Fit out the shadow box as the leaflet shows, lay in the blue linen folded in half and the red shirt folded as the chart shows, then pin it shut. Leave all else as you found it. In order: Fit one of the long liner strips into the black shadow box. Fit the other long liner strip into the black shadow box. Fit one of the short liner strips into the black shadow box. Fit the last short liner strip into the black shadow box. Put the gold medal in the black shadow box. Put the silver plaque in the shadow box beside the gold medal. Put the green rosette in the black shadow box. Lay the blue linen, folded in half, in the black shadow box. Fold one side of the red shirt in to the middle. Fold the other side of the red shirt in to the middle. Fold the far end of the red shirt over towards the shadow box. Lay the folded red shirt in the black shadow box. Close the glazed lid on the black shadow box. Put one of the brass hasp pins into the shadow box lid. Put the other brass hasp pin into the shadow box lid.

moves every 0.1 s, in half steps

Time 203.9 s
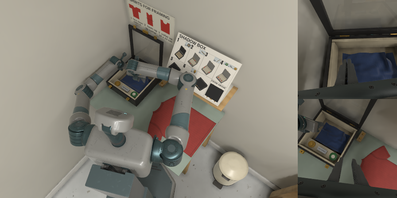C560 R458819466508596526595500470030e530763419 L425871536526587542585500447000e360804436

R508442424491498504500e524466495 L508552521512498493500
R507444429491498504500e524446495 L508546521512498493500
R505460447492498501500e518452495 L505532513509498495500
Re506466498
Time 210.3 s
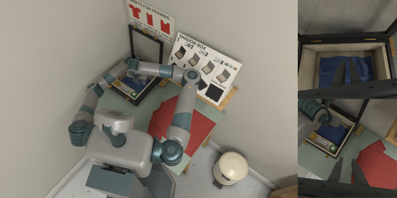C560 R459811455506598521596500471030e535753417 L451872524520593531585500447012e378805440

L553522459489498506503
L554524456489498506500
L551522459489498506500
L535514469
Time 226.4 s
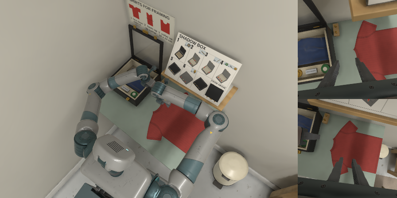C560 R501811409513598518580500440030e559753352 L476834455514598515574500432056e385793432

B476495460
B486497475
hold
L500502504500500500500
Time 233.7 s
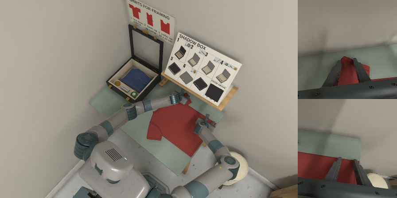C560 R583888413543573552577500436041e575797306 L542888472543573553577500436042e436820405

R491502504500500500494 L496504500500500500493
R491502505 L496506500
R491500505500500500494 L496506500500500500494
R491502505
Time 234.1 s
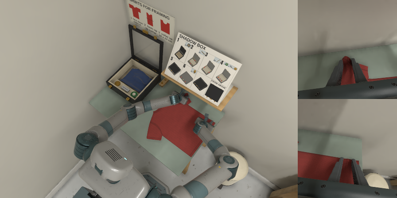C560 R582888414543573552577500436029e574798307 L542888472544573553577500436029e436820404

R493502505500500500494 L496506500498500501494
R493502505
R493504503500500500494 L496506500499500503493
R493504503
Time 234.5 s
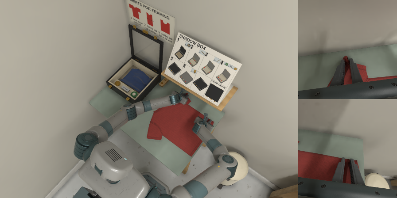C560 R581889415544573553577500436017e573798308 L542888472544573553577500436017e436820405

R493504503500500500494 L495506498501500502494
R491504505
R491504504500500500496 L496506500498500501496
R489504504 L496506500498500501500
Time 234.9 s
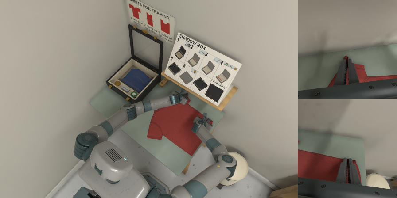C560 R580889416544573553577500436006e573799309 L542888472544573553577500436006e436820404

R491504504498498501495 L496506500498500501495
R489504504
R493504503
R494504502500500500500
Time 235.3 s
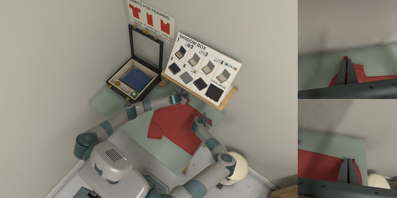C560 R579888417544573553577500436003e572799310 L542888472544573553577500436003e436820405

hold
R496504500
hold
hold
R494494496 L491488493
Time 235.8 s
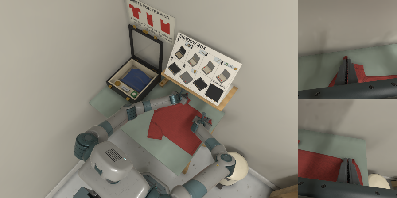C560 R578888417544573553577500436003e572799310 L542888472544573553577500436003e436820405

R493484492502500499500 L484470485502498499500
R492474490 L482452481
R491468488503500497500 L481444477504500499500
R491468488503500497500 L481442477503500497500
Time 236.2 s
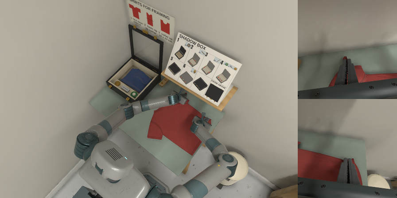C560 R577885416544572554577500436003e574798309 L540882469544572554577500437003e430821407

R491470488 L480446476503500497500
R491474488504500499500 L480450476503500497500
R491476486 L479456472
R487480483 L473462468502500499500e469500509
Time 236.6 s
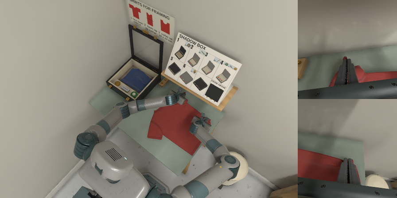C560 R576881414545570555577500436003e576796307 L536874465545570555577500436003e423822409

R487482482 L471464462e468500510
R485484482 L468468461
R485486482 L467470459
R485486482499502498500 L465472460
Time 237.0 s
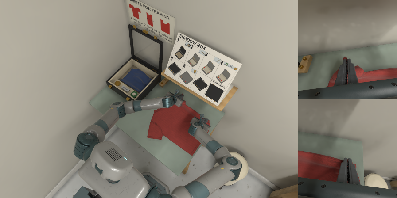C560 R573878411545570555577501436003e577795305 L531868459545570555577500436003e416822410

R484488480 L467472457
R484488480 L465476458
R484490480 L467478457
R483492479 L465484458
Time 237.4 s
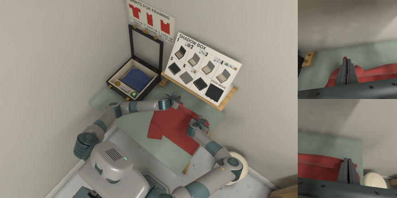C560 R571876408546570555577500436003e578794304 L525864452545570555577500436003e410824410

R483496479 L467492457e473506497
R483500479 L467500457
R483502479 L464506456
R483504479 L463512454
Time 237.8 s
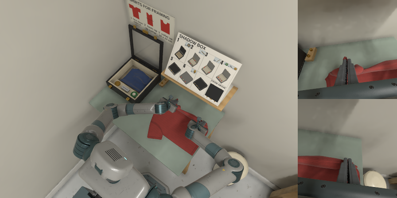C560 R568876405546570555577500436003e579795302 L519864444545570555577500436003e404826409

R483504479 L463514454
R484506480e500500500 L464516456
R484508480e501486508 L465520458
R485508482e500478517 L467522459
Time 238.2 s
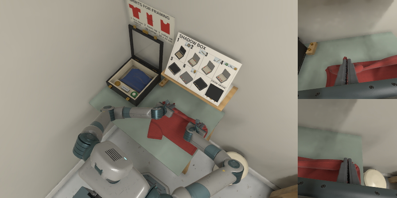C560 R565878401546570555577500436003e579795301 L513867437545570555577500436003e398829407

R485508484500500500500e500472522 L468526461
R485510484e498470524 L469530463
R488512485e497470527 L471534464
R490514485e495470527 L474540465
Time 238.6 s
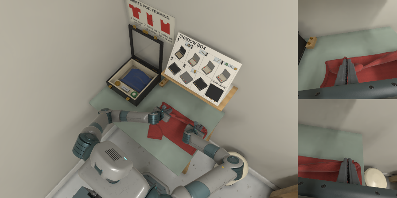C560 R563880399546570555577500436003e579790305 L507872430545570555577500436003e393833404

R491514486e492472531 L475542469
R491514488e491470531 L476544471
R491514488e489474532 L477540472
R495510491e491480523 L483528479
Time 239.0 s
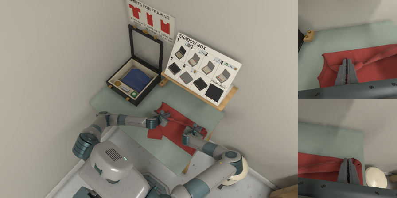C560 R561883397546570555577500436003e578785310 L503880425545570555577500436003e389836400

Re494490513 L491514488
hold
hold
hold
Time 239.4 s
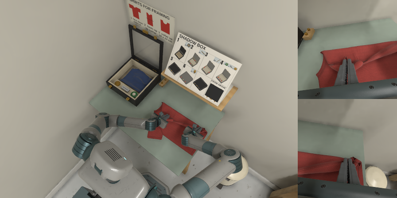C560 R561884396546570555577500436003e577784311 L502882424545570555577500436003e388837399

hold
hold
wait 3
R504498494502500499511e500492504
R507498491502500499524e499484509
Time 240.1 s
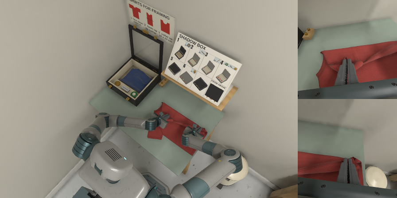C560 R561884396546570555577500436003e577784312 L502882424545570555577500436003e388837399

R509496490e500476511
R507496489500500500508e499476513
R504490488e501478508
R501484485
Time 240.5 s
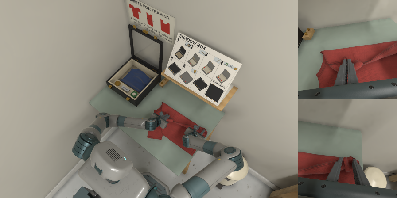C560 R563883395546570555577500436035e577779313 L502882424545570555577500436003e388837399

R495474482
R490464480
R483458479496500501500
R480452476493500505489
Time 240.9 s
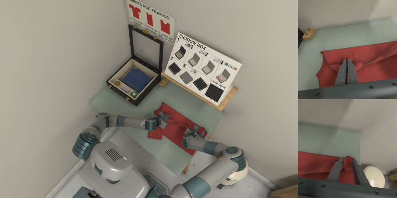C560 R561878391545570555577500436035e579775312 L502882424545570555577500436003e388837399

R476446477487500511500
R472444476479500517480e519450482
R468440478474500521500e516442485
R470442477474500521500
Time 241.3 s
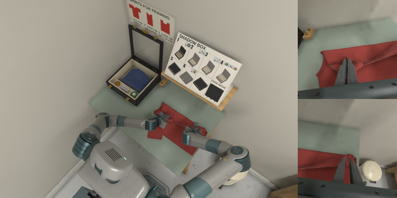C560 R557869388539579547577500436015e582766309 L502882424545570555577500436003e388837399

R477458483482500515500
hold
hold
R499498498498500501500
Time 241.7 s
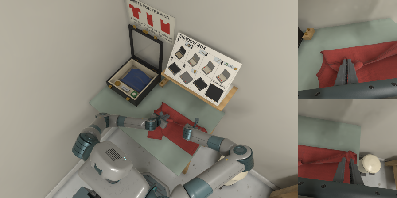C560 R554863386533585541577500436015e583760309 L502882424545570555577500436003e388837399

hold
R499498498
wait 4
R501500497
hold
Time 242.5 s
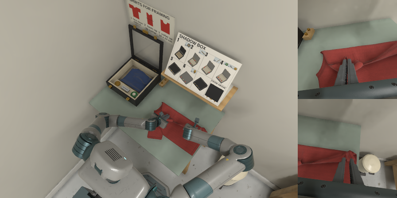C560 R554864386533585540577500436015e583760309 L502882424545570555577500436003e388837399

hold
hold
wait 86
R479508523488492507496
R460516547476486516494
